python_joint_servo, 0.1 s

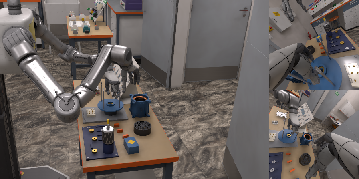R joints 31 48 -14 122 69 -87 -2, 590 -251 307, 0 0 -100, 62 79 0, 104, tips 9 -10 133, 25 112 135, 7 113 135, -11 113 131. L joints 32 32 -50 113 52 -60 1, 539 5 129, -4 -14 -99, -41 91 -11, 23, tips 15 -23 123, 17 -77 124, 7 -47 80, -11 -44 71. Torso joints 851. Base. Camera 289 -1644 963, 21 88 -43, 98 -22 4
right.servo_j([0.539, 0.839, -0.241, 2.121, 1.213, -1.517, -0.027])
right.gripper.move(0.104)
right.move_thumb(0.009, -0.010, 0.133)
right.move_index(0.025, 0.112, 0.135)
right.move_middle(0.007, 0.113, 0.135)
right.move_ring(-0.011, 0.113, 0.131)
left.servo_j([0.565, 0.561, -0.871, 1.967, 0.901, -1.044, 0.014])
left.gripper.move(0.023)
left.move_thumb(0.015, -0.023, 0.123)
left.move_index(0.017, -0.077, 0.124)
left.move_middle(0.007, -0.047, 0.080)
left.move_ring(-0.011, -0.044, 0.071)
torso.move(0.851)
base.move(0.000, 0.000, 0.000)

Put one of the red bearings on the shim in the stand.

left.servo_j([0.590, 0.600, -0.841, 2.032, 0.942, -1.088, 0.048])
left.gripper.move(0.022)
left.move_thumb(0.016, -0.024, 0.122)
left.move_middle(0.007, -0.047, 0.079)
